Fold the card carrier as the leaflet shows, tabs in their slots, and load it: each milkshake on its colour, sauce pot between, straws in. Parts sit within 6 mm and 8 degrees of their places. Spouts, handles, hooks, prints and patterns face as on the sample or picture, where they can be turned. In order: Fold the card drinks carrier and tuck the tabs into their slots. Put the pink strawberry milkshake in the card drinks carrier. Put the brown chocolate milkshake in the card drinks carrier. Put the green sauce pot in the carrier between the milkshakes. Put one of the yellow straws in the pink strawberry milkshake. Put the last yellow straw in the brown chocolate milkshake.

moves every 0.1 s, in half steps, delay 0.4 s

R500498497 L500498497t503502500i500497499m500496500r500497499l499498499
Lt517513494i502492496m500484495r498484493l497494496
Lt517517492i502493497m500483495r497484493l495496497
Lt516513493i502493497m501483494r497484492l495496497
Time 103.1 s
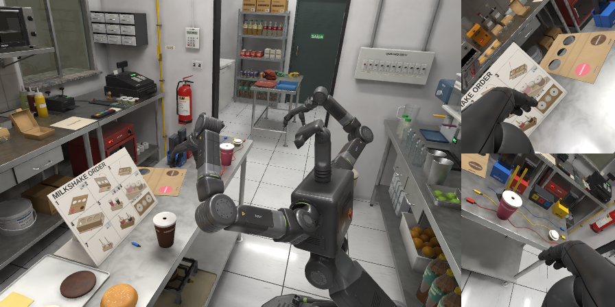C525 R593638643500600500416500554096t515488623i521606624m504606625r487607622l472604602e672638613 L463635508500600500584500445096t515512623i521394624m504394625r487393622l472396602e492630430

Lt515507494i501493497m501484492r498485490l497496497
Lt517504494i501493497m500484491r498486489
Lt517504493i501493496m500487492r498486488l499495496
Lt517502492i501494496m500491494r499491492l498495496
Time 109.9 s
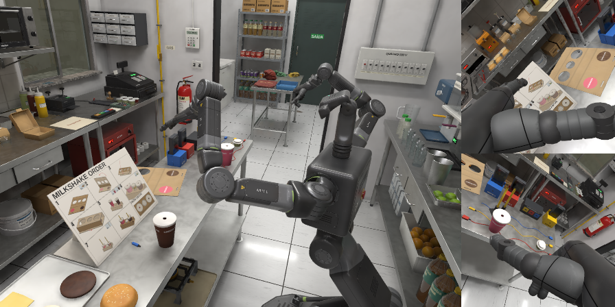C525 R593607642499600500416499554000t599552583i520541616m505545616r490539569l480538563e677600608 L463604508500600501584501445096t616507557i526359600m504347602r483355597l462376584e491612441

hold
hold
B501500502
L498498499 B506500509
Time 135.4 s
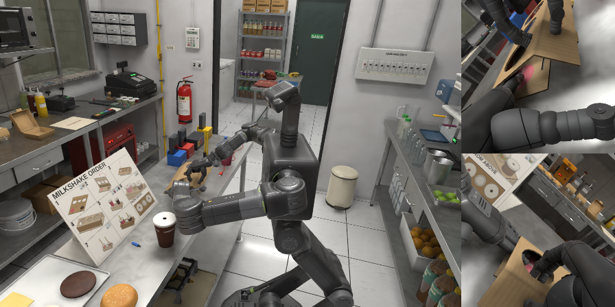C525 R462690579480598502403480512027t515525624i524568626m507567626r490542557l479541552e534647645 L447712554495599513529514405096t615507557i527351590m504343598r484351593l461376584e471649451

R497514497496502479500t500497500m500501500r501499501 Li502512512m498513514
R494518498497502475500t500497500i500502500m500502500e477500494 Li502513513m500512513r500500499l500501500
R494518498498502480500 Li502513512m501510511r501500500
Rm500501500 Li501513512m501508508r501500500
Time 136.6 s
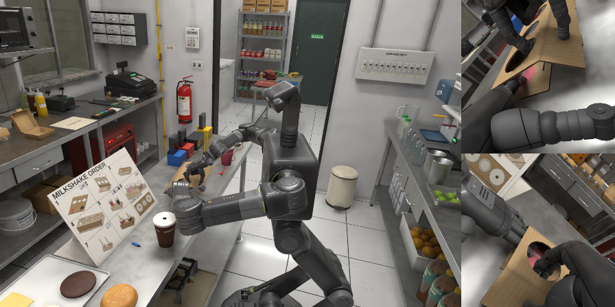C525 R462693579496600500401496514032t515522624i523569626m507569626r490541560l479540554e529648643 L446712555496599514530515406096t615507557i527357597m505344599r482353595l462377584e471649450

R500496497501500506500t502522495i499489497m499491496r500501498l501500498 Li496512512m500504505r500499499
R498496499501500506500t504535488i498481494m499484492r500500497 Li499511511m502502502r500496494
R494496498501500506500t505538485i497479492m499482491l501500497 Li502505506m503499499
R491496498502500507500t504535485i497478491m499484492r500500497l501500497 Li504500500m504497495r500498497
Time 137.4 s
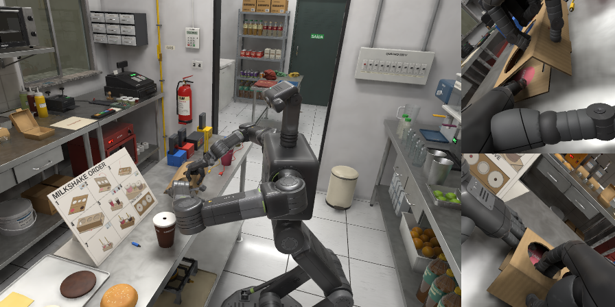C525 R462693579492600501401492514004t515536621i523558623m506552620r490540563l479539557e530648643 L446712554495599514530515406096t615507557i527357597m505343598r482353595l462377584e471649450

R493496499499498507500t504529486i498484494m499490496r500501497l500501498 Li494510512m493498497r496497494
R494496498502500507500t504530485i497484494l500501498 Li493511513m496506508
Li493511513m500509513r499499498
Rt503531485r500501499l500501499 Li495512513r502501501
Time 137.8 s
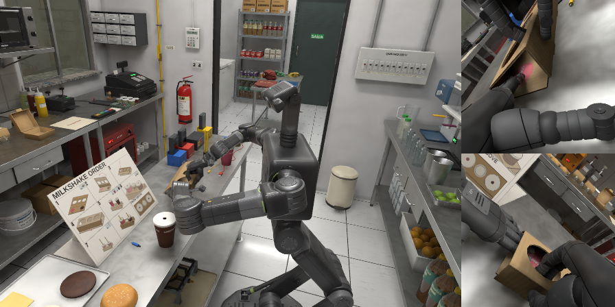C525 R460692579489599501402489514000t515537622i522554622m506550621r490541559l479540554e530648643 L446713554496599512530512406096t615507557i529352590m506338590r482349590l462377584e471649451

Rm499490496l500501499 Li497512513m505510512r502502502
Rr500501499l500501499 Li498512513m507512514r502501501
Rt504531484r500501499 Li499512512m508513514
Li500511511m508514514
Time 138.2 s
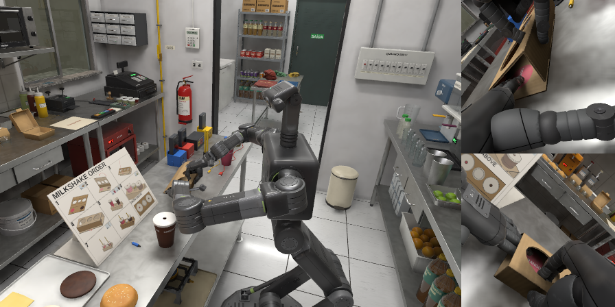C525 R459692579487599502402487514000t515537622i517551623m506549621r490541557l478541552e530648643 L446712554496599512530513405096t615507557i525355595m502342596r480351592l462377584e471649451

R501498498m498491495 Li499507507m508513513
R496498499498500499500 Li498506506m506513513
R489500501498500493500 Li497505504m503513512
R480500502498500486500m499491496 Li495504504m500511511
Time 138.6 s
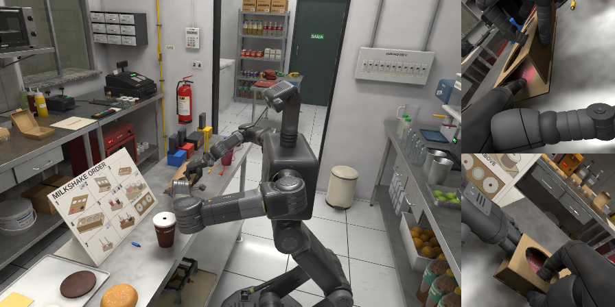C525 R459692579487599502402487514000t515537622i518550622m507549622r490542556l478542551e529648643 L446711555495599514530515406096t615507557i527358599m506346601r482355597l462377584e471649451

R473500504498500480500 Li494506505m498510510
R471502505496500479500 Li495508507m497511511
R469506506498500483500t504532483 Li498509509m498511511
R472510506499502489500 Li503509509m501511511
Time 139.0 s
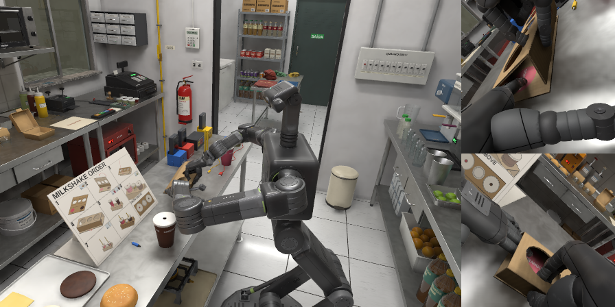C525 R458692579492600501401492514000t515537622i518550622m505549622r490542556l478542551e528649642 L446711555495599514531515406096t615507557i526358599m506346601r482355597l462377584e471649451

R476510504 Li507508508m504512512
R483510505 Li510509509m507512512
R490506502 Li511509509m508513512
Li510510509m508513512
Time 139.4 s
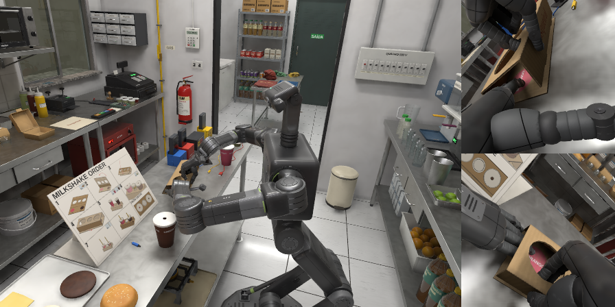C525 R454693579504600499401504513000t515537622i517549622m504549623r490542556l478542551e523650640 L446711555495599514531515406096t615507557i522359599m501346601r482355597l462377584e471649451

Li508509508m505513512
Li504503503m501512512
R496498502501500498500 Li500500499m497511511
R490500502500500490500 Li495497496m494511511
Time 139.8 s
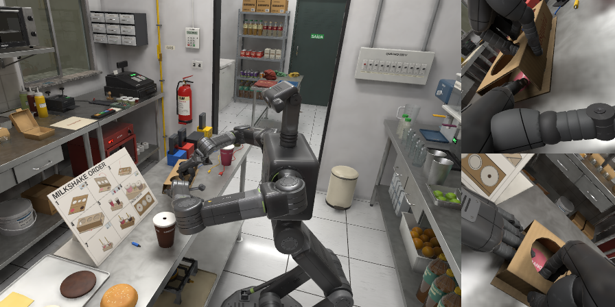C525 R452694580505600499401505514000t514537622i517549622m504549623r490542556l478542551e522650640 L445711554495599514532515406096t615507557i530359600m508347602r482355597l462377584e471649451

R486500502498500483500 Li492495494m493512512
R486502502498502483500 Li491495493
R490504502498502486500t503532484i502488494 Li494495493
R493506502 Li501500499m502512512r499495494
R493506502 Li505502503m506512512
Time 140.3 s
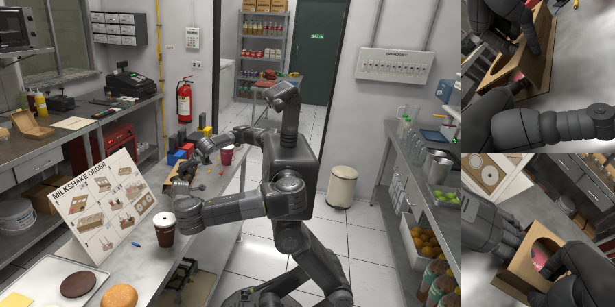C525 R452694580509600499401509513000t515537622i517549622m504549623r490542556l478542551e520651639 L446711554495599514531515406096t615507557i527358598m503346601r482355597l462377584e471649451

R492504501i499486492 Li505506507m510512512r499495493
R489502501 Lm512514514r500499499
R489502501 Li502506507m512514514r500502502
R489504501t503533483i500487493m501492496 Li502509509m511514513r501503504
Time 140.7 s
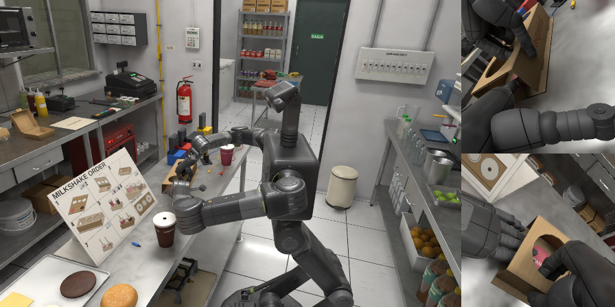C525 R451695580517598497402517514000t514537622i521549622m504549623r490542556l478542551e518651638 L446712554495599514530515406096t615507557i522354594m501345600r482353595l462377584e471649451

R494506501 Li501511511m509514513r501504504
R502506501 Li500509509m505514513
R502508501 Li499510509m501513513
R504510501 Li499509508m497512512
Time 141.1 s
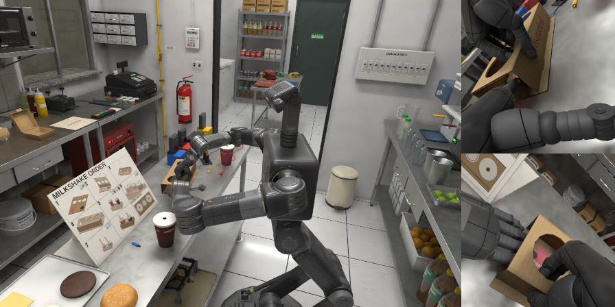C525 R449695580517598497403518514000t514537623i519548622m504549623r490542556l478542551e517651637 L445712554495599514531515406096t615507557i527357598m506345600r482352594l462377584e471649451

R504506501 Li498508507m494512512
R504502501 Li498508507m492511510
R504500501 Li500508507m492510509
R504498501t504531484m502490495 Li502508507m494509508
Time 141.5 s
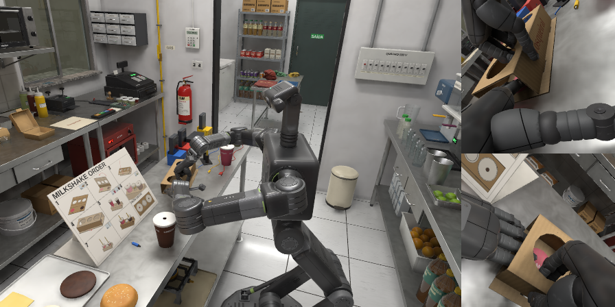C525 R449696580517599497402517514000t514537622i519548622m503549623r490542556l478542551e517651637 L445711555495599514531515406096t615507557i527359600m508347602r483355597l462377584e471649451

Li505508508m496508508
R503498500 Li507508508m498508508
Ri500485492m499494498 Li509507508m499507508
Li509509508m500507508
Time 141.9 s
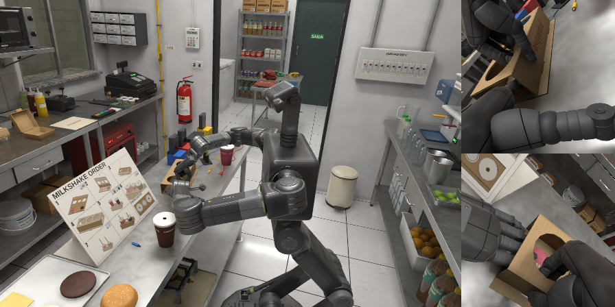C525 R450695580517599497402517514000t514538622i519550622m503550623r490542556l478542551e518651637 L446711555495599515530515406096t615507557i523360600m502347602r483355597l462377584e471649451

Li509509508
Ri499483491m499492496 Li508501500
Rt502523490i499487493m500494497 Li507496494m497505505
Rt501508497i500495498m500498499 Li504495494m495503502
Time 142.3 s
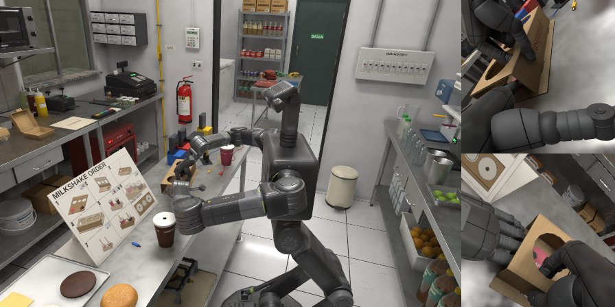C525 R450695580517598497403517514000t515538622i520550622m506551624r490542556l478542551e518651637 L445711554495599514530515406096t615507557i527359600m504346602r483355597l462377584e471649450

R501500498t499500500i499501500m500501500 Li499495494m494502502
Rt499499499m500502500 Li493495493m494505505r500500501
R501502498t499499499i498502500m500502500 Li489497495m495509510r501503505
R500500500t500498500i499502500m500502500 Li492500500m497513514r502505506
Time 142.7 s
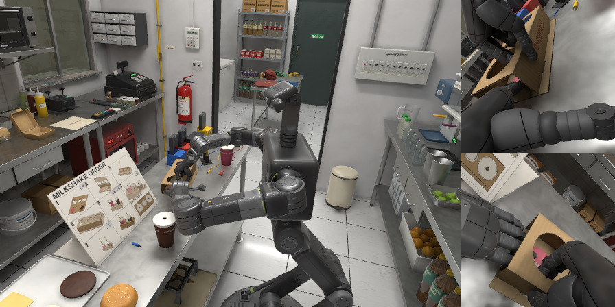C525 R450695580517598498403517514000t515537623i524550622m506551624r490542556l478542551e518651637 L446712554495599514531515406096t615507557i532357598m505345600r483355597l462377584e471649450

R498498499t500495501i500507501m500508501r500499502l500499501 Li500502503m499513514r502507508
R498494499t500489502i501516502m500515501r500497503 Li504503504m501513514r503507507
Rt500488501i502517502m500516501r500498506l501498505 Li504504505m503513514
R500494497t500491501m500511500l501499503 Li502503504m504513513r503504504
